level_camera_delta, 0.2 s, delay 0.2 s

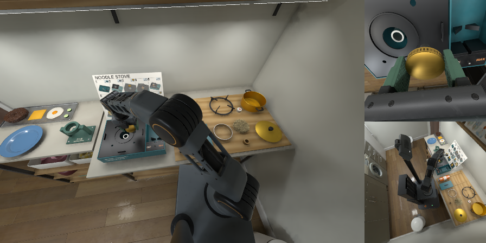R -273 546 342, 1 100 0, 99 -1 15, 57. Base. Camera 715, 0 82 57, 100 0 0

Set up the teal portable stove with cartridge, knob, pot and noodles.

R432539502500500501490
